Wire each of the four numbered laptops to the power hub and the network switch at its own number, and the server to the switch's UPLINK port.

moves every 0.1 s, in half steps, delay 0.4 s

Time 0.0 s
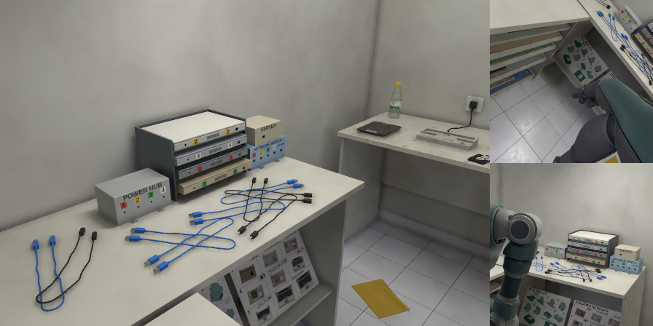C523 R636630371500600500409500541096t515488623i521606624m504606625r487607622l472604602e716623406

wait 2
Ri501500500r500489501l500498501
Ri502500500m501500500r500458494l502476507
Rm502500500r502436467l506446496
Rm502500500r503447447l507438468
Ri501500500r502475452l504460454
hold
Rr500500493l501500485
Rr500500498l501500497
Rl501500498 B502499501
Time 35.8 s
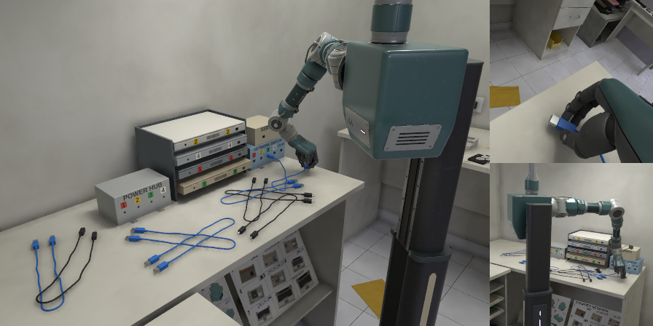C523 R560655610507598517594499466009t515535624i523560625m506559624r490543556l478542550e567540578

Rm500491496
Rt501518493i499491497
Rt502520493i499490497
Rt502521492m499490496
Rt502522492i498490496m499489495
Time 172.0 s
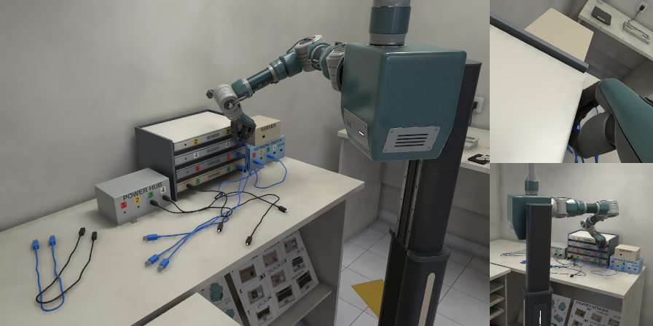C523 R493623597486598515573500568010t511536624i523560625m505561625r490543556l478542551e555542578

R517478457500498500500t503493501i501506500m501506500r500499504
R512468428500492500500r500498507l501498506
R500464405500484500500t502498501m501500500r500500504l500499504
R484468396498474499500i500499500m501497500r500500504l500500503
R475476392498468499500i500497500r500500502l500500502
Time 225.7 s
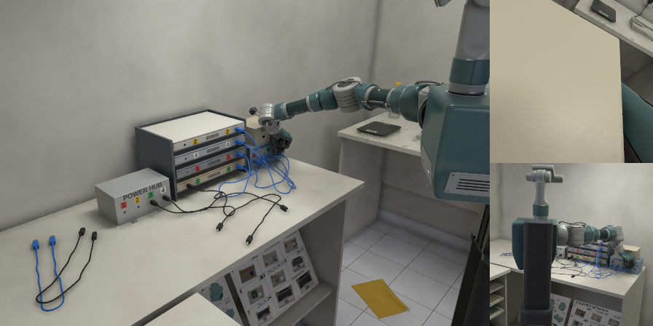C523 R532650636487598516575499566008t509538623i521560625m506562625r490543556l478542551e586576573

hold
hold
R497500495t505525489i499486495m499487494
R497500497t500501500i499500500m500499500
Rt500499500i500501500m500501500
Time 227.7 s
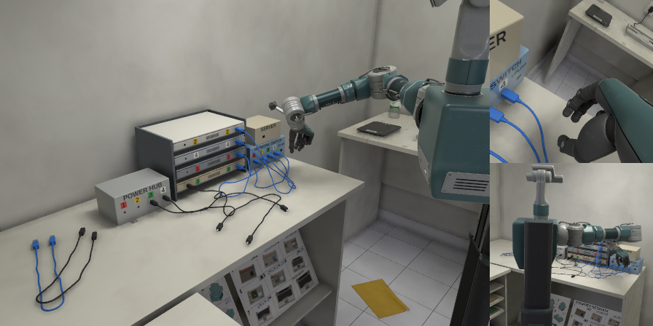C523 R550637610484598513565500576025t514527624i524567626m506567625r490541563l478540558e620567583

R530468434498492499500
R520478454499496497500
R511488474499498497500
hold
hold
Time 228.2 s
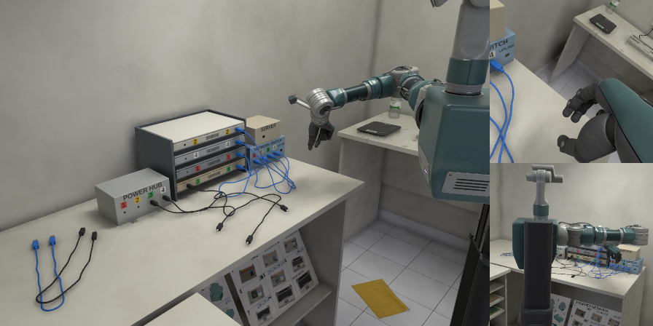C523 R562624586481598511551500586025t514527624i524567626m506567625r490541565l479539559e635567582

hold
B501500504
B505499515
B509498532
B514497548
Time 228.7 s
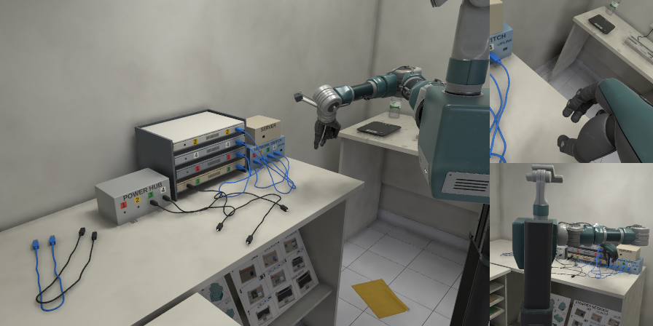C523 R565621580482598510549501587025t514527624i524567626m506567625r490540566l479539559e636567582

B517496559
B519496566
B520496569
B520497568
B518497562
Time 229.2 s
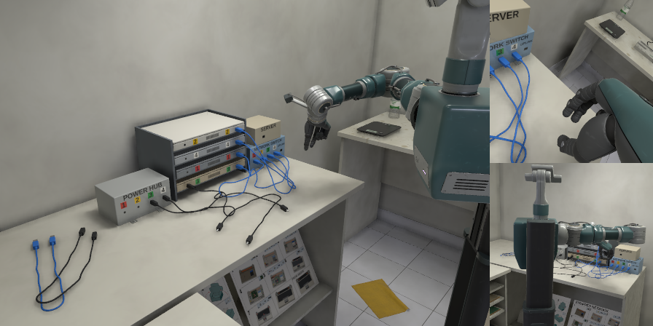C523 R552621576481598508542501591025t514527624i524567626m506567625r490540566l479539559e622567584

B514497551
B510498538
B506499522
hold
hold
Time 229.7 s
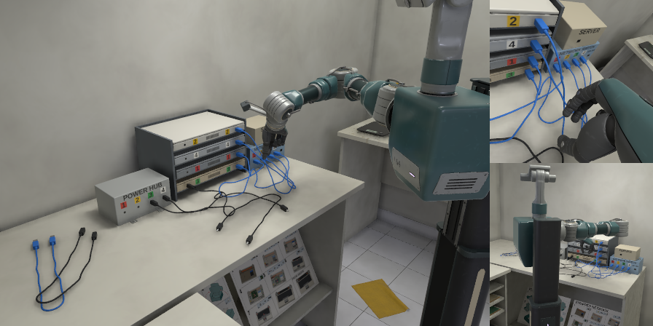C523 R513621556480598503518501598025t514527624i524567626m506567625r490540566l479539559e580567582

hold
hold
hold
hold
hold
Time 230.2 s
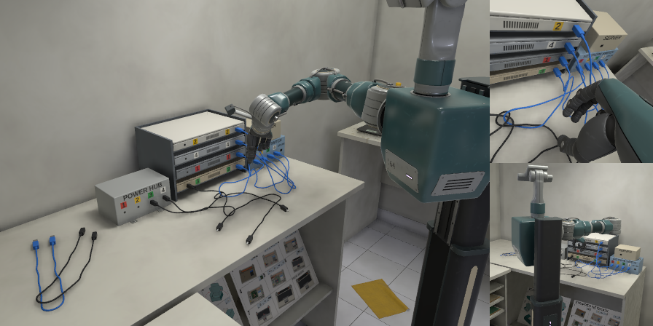C523 R503621549480598502510501599025t514527624i524567626m506567625r490540566l479539559e568567579

hold
R503492480500498500500
R503490459500492500500
R503498440500480500500
R505510430501468498500
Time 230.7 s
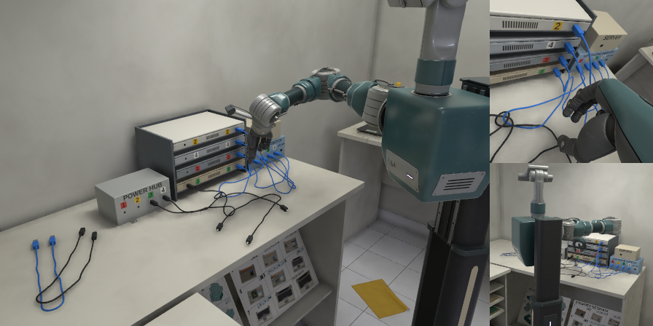C523 R503621549480598502510501599025t514527624i524567626m506567625r490540566l479539559e568567579

R505518428501458498500
R506520432501452498500
R506522439501450498500
R503522442500450500500
R503522442500450500500
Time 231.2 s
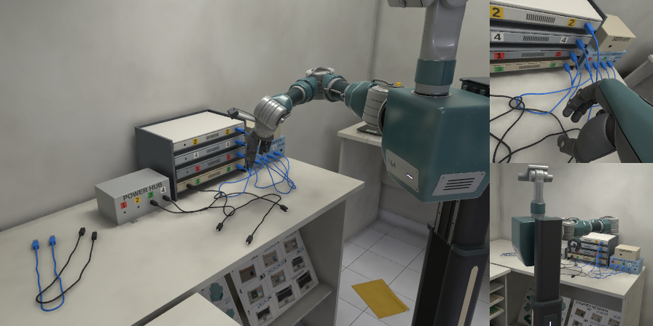C523 R503621537480598499496500600025t514527624i524567626m506567625r490540566l479539559e562566577

R502522444501450498500
R504524444501450498500
R504524444500450500500
R503528442500450500500e494502500
R503530442500450500500e489500494
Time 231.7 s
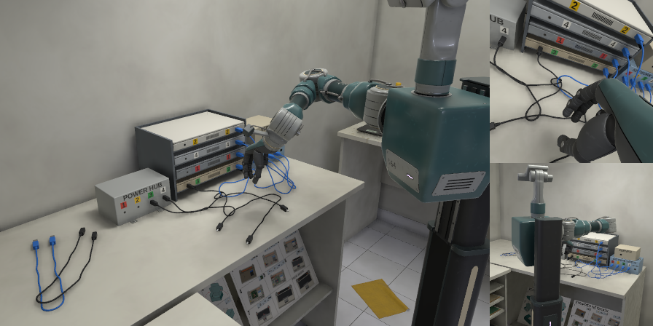C523 R504627520484598491452500588025t514527624i524567626m506567625r490540566l479539559e558567575

R503534442500454500500
R504536444500462500500
R502534456500472500500
R503530472500482500500
R503518486500490500500
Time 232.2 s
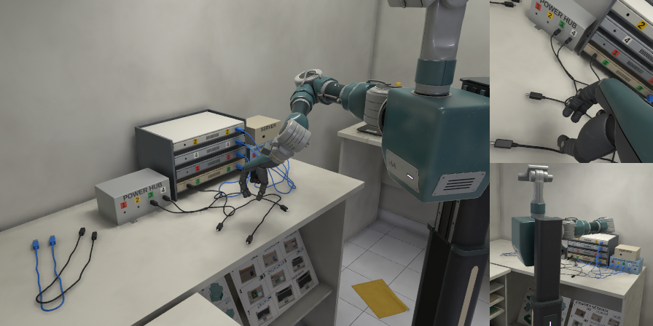C523 R504635505491599486417500556025t514527624i524567626m506567625r490540566l479539559e554568574

hold
hold
R503498499
R501500496
R497512484
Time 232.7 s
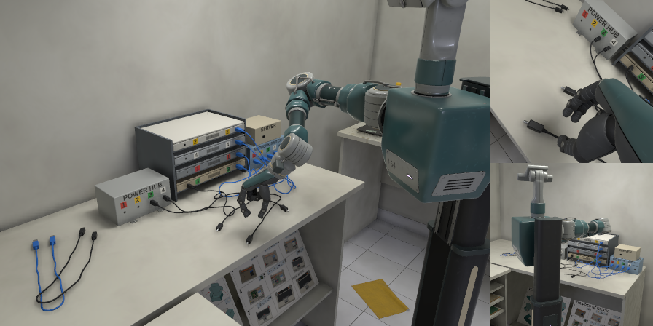C523 R505643495495599485406500535025t514527624i524567626m506567625r490540566l479539559e548571571

R491526470
R489538463499498502500
R489542465
R496540475
R498536487
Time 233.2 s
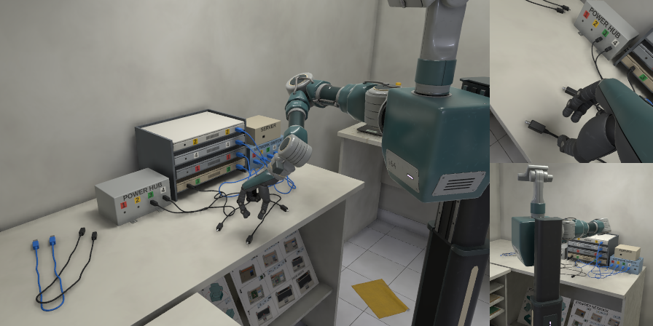C523 R504644494495599485406500535025t514527624i524567626m506567625r490540566l479539559e547571570

R499528496
R503518499
R503508499
hold
hold
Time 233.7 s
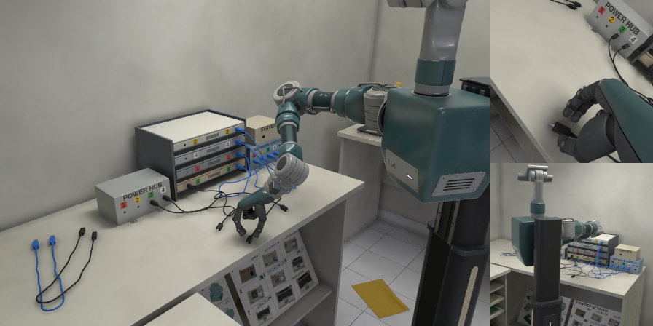C523 R502655487494599484406500534025t514527624i524567626m506567625r490540566l479539559e537577562

hold
hold
R503500499
R504500499
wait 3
R501502498
R501506498501498498500
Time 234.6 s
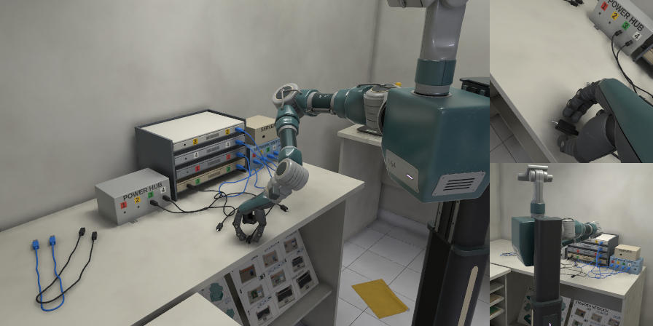C523 R502658487494599484406500534025t514527624i524567626m506567625r490540566l479539559e537578562

R503510499
R503498499500500500500
Rm500501502
hold
hold
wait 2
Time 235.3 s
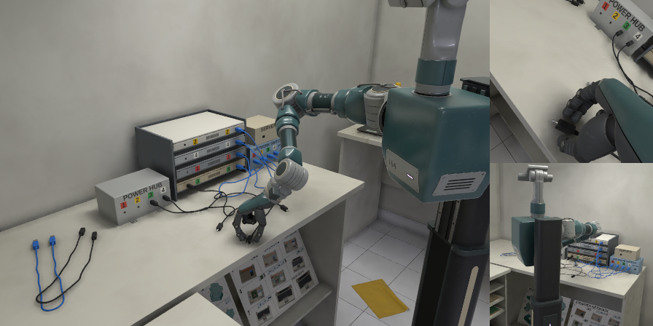C523 R502658487495599484406500533025t515527624i524567626m507566625r490540566l479539559e537578562

R503502497
Rm500501500
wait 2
R503504499t500506500i500494500m500494500
Rt500510500m500490500
Rt500505500i500494500m500493500
R505504497t500505500i500494500m500496501
R505504497501500498500t501507498i499496499m500498499
Rt503524490i498488495m499490495r500501498l500501498
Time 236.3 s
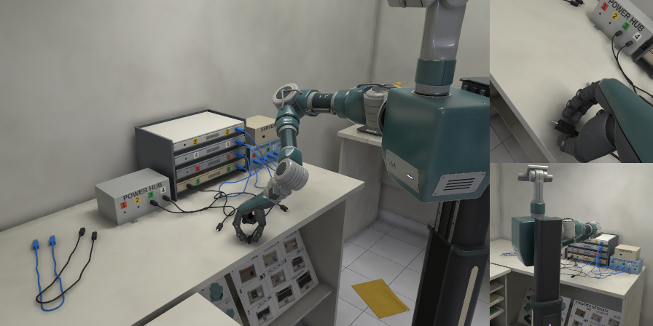C523 R501658487494599484406500533020t515529624i524564626m506564625r490540566l479539559e537578562

Rt505537480i497482491m499483490r500500497l501500497
Rt505534482i497483492m499484492
Rt505535482i497482492m498483492r500500497l501500497
Rr500500497
Rt504533483i496484493m496484492l500500498
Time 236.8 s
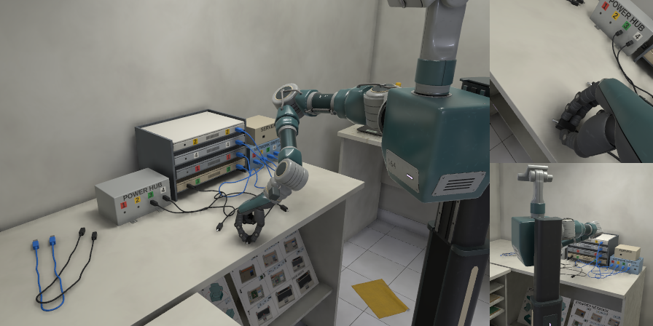C523 R502658487495599485406500533008t515536624i523559625m506559624r490540565l479539558e536579561

Rt504531485i495486495m497485493r500500497l500500498
Rt504529487i496488495m498486494l500500498
Rt505527487m501487494r500501497l500501498
R502490501t504527488l500501498
R499470504500502500500t504526489m500488495
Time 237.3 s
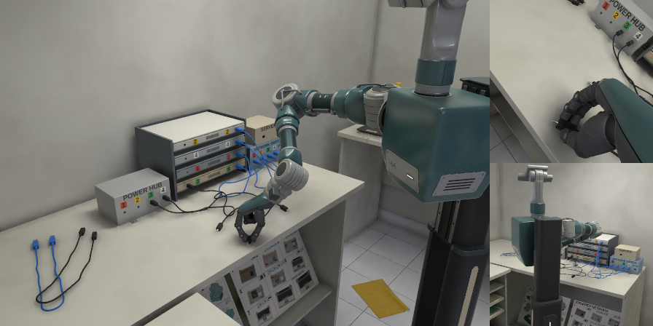C523 R502658487495599485406500533007t514536624i524558625m506558624r490540561l479539555e536579561

R492450512498512499500t503522491i498489496m498489495r499501498l500501499
R489438521499528497500t502517494i498492498m498492497l500501499
R483440532499542496500t502516494
R477448537497548497500t502518494i498491497m500491496r500502499l500501499
R474458540497552497500t503520492i498490496m500490495
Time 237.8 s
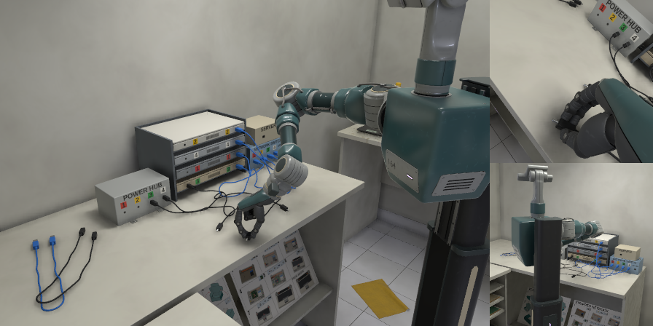C523 R501654488495599485406501535007t515536624i524558625m508558625r490541558l479540552e537577562

R476466540497554497500t502518493i499491496m499491496
R477472539497554497500t502517494e494484498
R477476539497554497500
R477478539496552499500t502519493
R477482539494552498500t502520492i498490496m500490495
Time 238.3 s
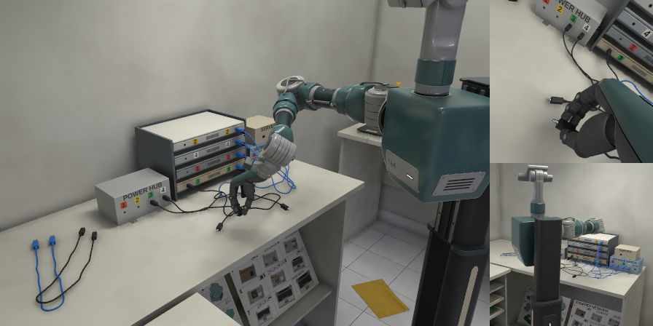C523 R495640498492598485429505570008t515536624i523559625m507558625r490543556l478542551e539572564

R477484539494554500500
R477486539496554501500
R477488539496554501500t503521492
R476490540496554501500
R476490540497554503500
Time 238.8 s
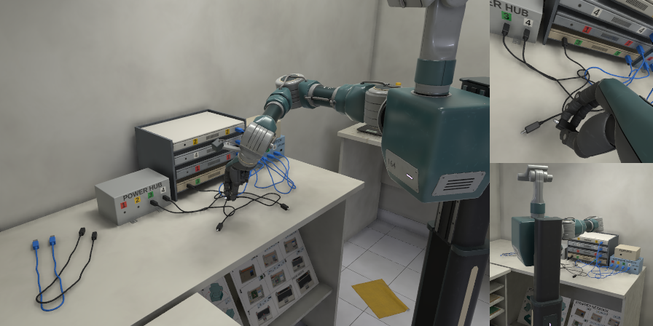C523 R488635509486598485472510595008t515536624i524559625m506558625r490543556l478542550e537570563

R475492542497552503500
R473494544497552503500
R470498547497552503500
R467502548496550505500e492500493
R466506550496546505500e492498493
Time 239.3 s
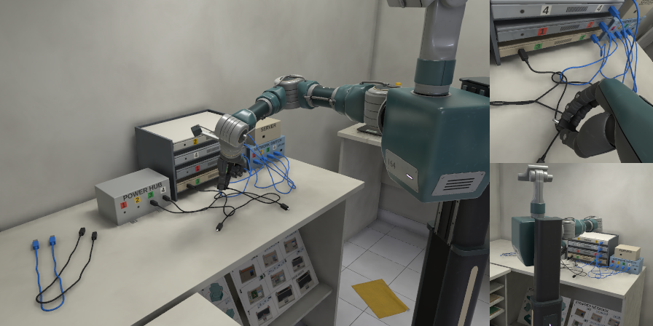C523 R480632521478597490522515597008t515536624i523559625m506558625r490543556l478542550e536570562

R470510545497538503500
R477516532499526502500
R485514518501514503500
R496506507501506503500t502520492
hold
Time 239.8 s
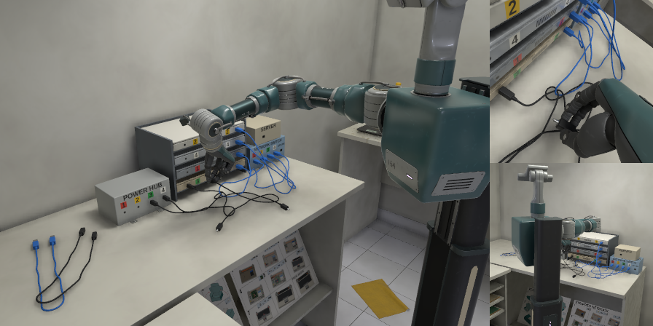C523 R471633535473596498562519576008t515536624i523559625m506558625r490543556l478542550e534570561

hold
hold
R490498509
R478498522
R466498533
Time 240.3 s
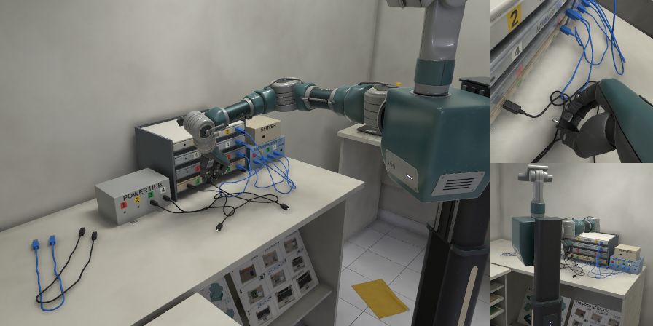C523 R468636539472596501569520570008t515536624i523559625m506558625r490543556l478542550e533571559

R459498539
R462498538499500502500
R468498533t502522491m499488495
R477498524t502521492m499489495
R487498515
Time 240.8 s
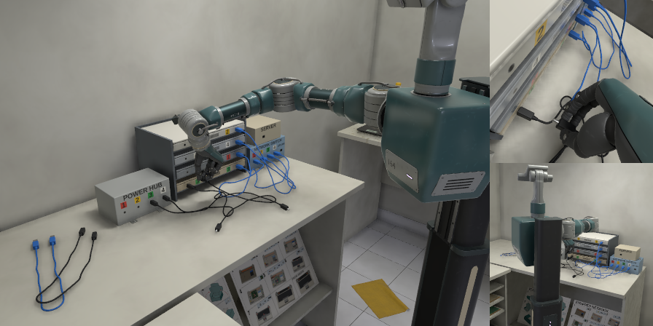C523 R462636544472596501569520570008t515536624i523559625m506558625r490543556l478542550e532571558

R493498508i499491497
R496498505
R497498503
R497498503t502520492
R497498503
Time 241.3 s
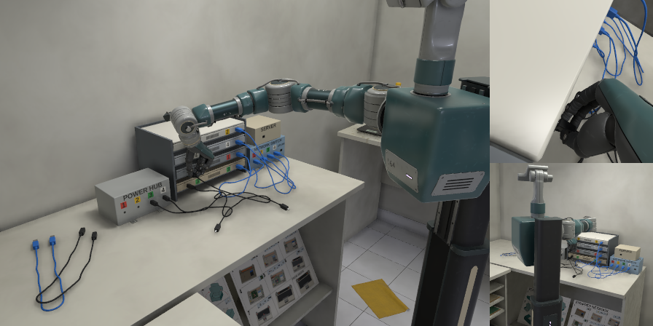C523 R455636552471596500569520570008t514536624i523559625m506558625r490543556l478542550e529571555

R499498502t502519493
R499498504
R497498503t503522491i498490496m500488494
Rt504525490i498489496m500487493
Rt504527488i497487495m500486492
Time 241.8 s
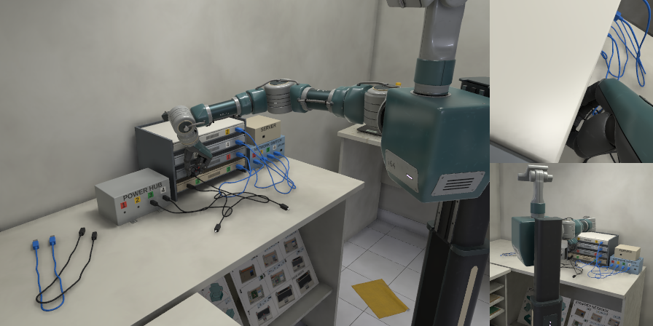C523 R453636553471596500569520570008t514536624i524559625m505558625r490543556l478542550e528571554

hold
hold
R499498502t505527488
R499498502499498502500
hold
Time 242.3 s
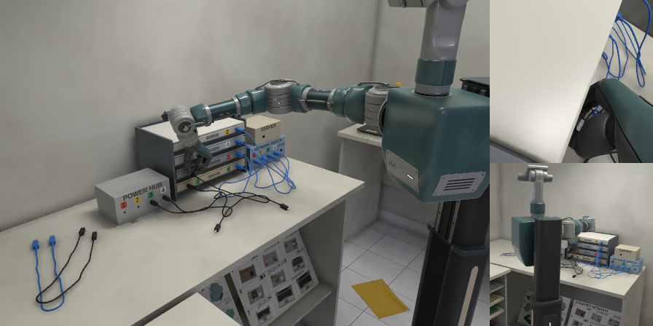C523 R453636553472596500569520570007t513536624i523558625m507558624r490543556l478542550e527571554

R499496502
R497496503
hold
hold
Rt505532484i498484493m498483491
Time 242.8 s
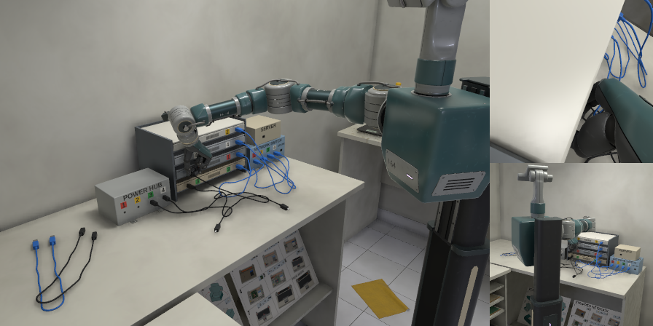C523 R453636554471596499568521570007t514536624i523559625m507558624r490543556l478542550e528571554

R497498501t508542474i497478490m498478487
R497500503t508544472i496477489m498477486
R494498504501500503500t509544472i496476489m498476486
R494498506t509544472i497475488
R489496507
R487496506i494478489m498475485
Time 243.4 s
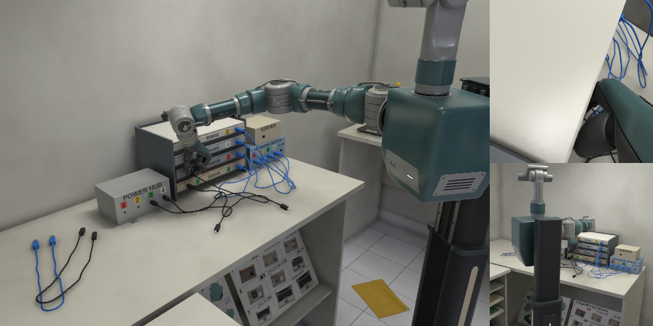C523 R452636554471596499568521570006t514537623i522559625m506558624r490543556l478542550e527571554

R487496506
R492496506501500504500
R492498506
R492498506501500503500
Rt509545471i496476488m499477487
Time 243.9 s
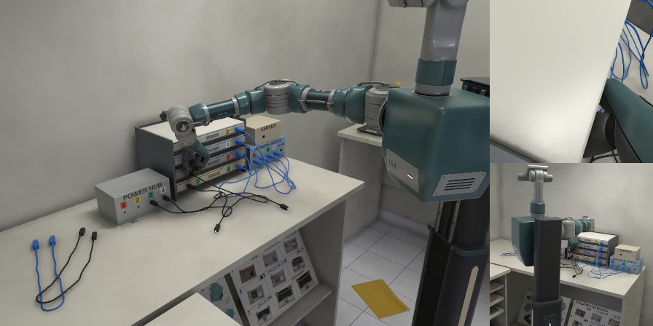C523 R451636555471596500568521570006t513537623i523558625m506558624r490543556l478542550e527572553

hold
hold
R497498501
R503498497501498503500
R504498495
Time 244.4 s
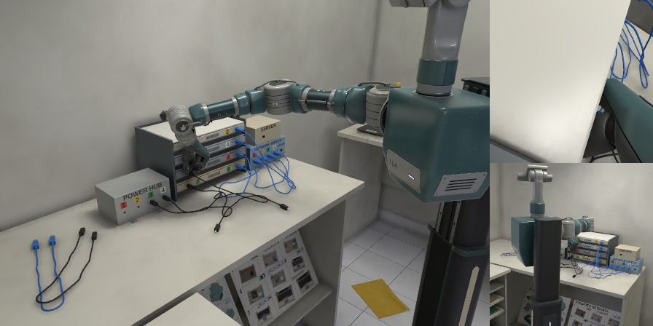C523 R451636555471596500569521570006t513537623i523558625m505558624r490543556l478542550e526572552

R503498497
hold
hold
R501498498500498500500t503526489i497488495m500488494
Rt499500500i500499500m500499500
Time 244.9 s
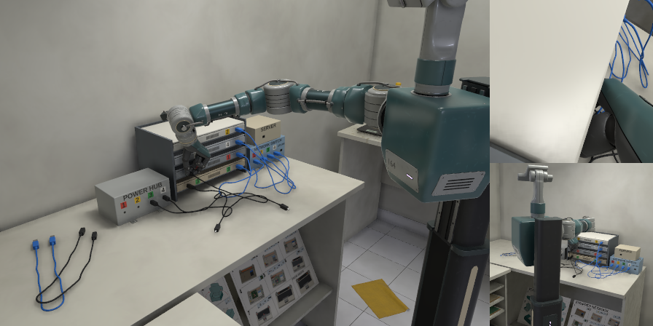C523 R452636555471596500569521570006t514537624i524558625m505558624r490543556l478542550e527572553

Rt500499500i500501500m500501500
R501498498t500499500i500501500m500502500
R500498500500500500500t500499499i500502499
Rt500498500i500503500m500502500
Rt500492500i500508500m500508500r500498504l500499503
Ri500509500r500499504
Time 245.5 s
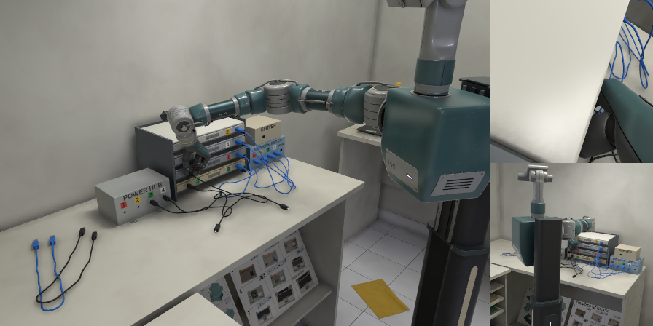C523 R452636555471596500568521570010t514534624i524559625m505559625r490543556l478542550e527572553

Rt501495500i500510500m501505500r500498507l501498506
Rm501500500r500500504l500499503
Ri500506501r500500504l501498504
Rr500500502l501499503
Ri500503501r500500502
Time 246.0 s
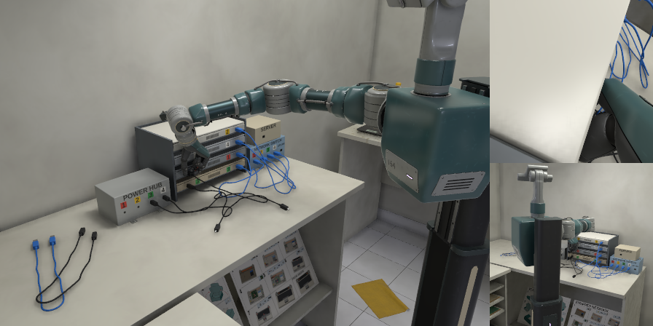C523 R451636554471596500568521570022t514528624i524564625m505566625r490542558l478541553e527572553

R505498497r500500502l500500502
R514496490500502500500i501501501r500500502
R529488478500504500500i501499501r500499501l500500501
R542484470500514500500i500495500r500499501
R553484469501532498500
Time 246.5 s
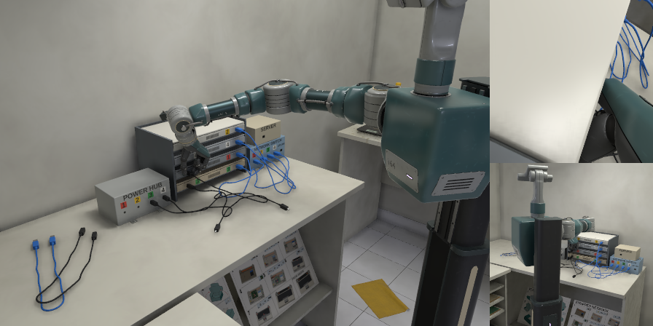C523 R451636555471596500568521570027t515527624i523570625m506566625r490541564l479539558e527572553

R556488472501546496500
R553492475501552496500
R549494479499554496500e498496499
R546496482499556496500e496488499
R543496485499556496500e499480502
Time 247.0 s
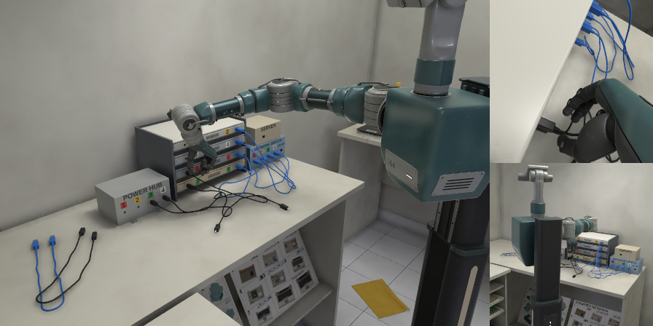C523 R459633550472596504576520561026t515527624i524568626m506566625r490540566l479539560e530571556

R542498489499556496500e504492506
R539498490499556496500e509498510
R537500489499556496500
R535498491497558497500
R536500493497558497500
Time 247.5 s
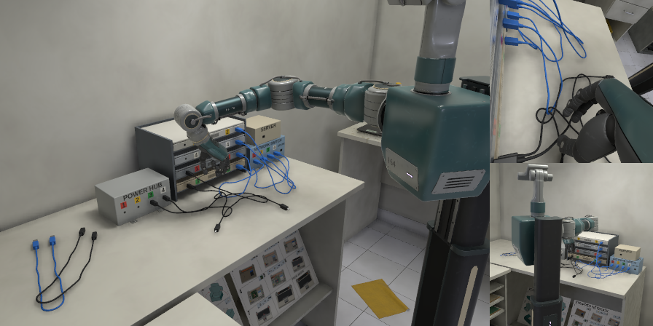C523 R472632545480597517597517516025t515527624i524567626m506566625r490540566l479539560e531569558

R538500494497556497500
R536502493497556497500
R535502495497556497500
R535502495497556497500
R535502497496556499500
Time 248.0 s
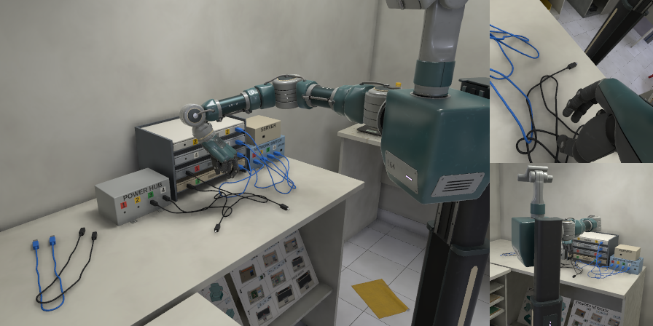C523 R482632543494597522592514464025t515527624i524567626m506566625r490540566l479539560e535569562

R535502497496556499500
R537502498496556499500
R537504498496556499500
R536504499496556499500
R536504499496556501500
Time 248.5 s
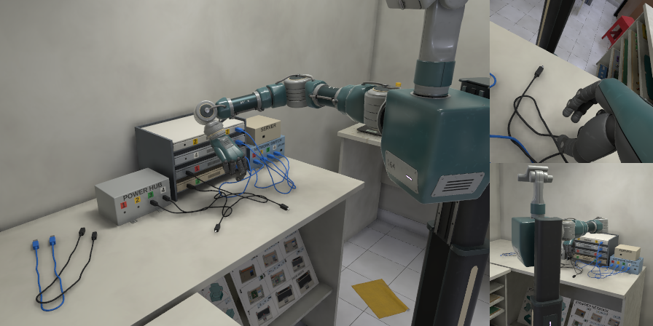C523 R492633542508598519562510422025t515527624i524567626m506566625r490540566l479539560e546570569

R539506498496556501500
R540506499496556501500
R542506499497556501500
R542508499497556503500
R546510501497556503500
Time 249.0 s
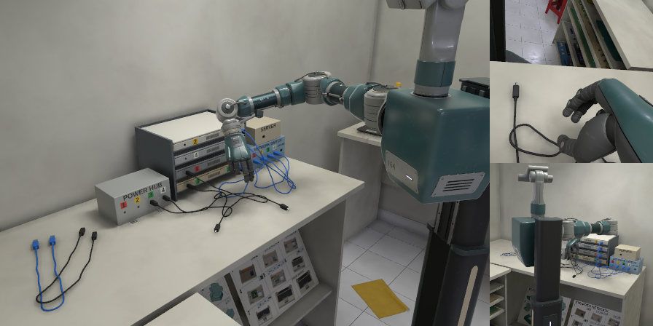C523 R502635541517598509513507401025t515527624i524567626m506566625r490540566l479539560e563569578

R549512499497556503500
R551516500497552503500
R551518500497548501500
R544520500497542501500
R532522500499530502500
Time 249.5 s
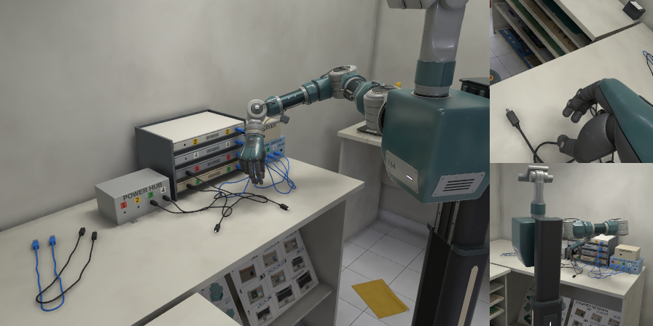C523 R513637541516599497461504408025t515527624i524567626m506566625r490540566l479539560e587565582

R517518499499518502500
hold
hold
hold
hold
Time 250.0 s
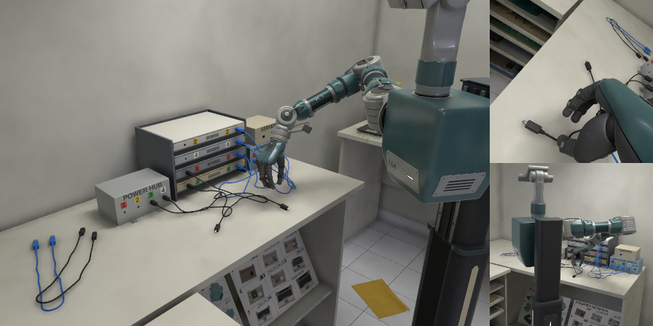C523 R524642541512599489427501431025t515527624i524567626m506566625r490540566l479539560e605559580

hold
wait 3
R510514484
R520530473e499506502
R525540468
R523544470502498501500
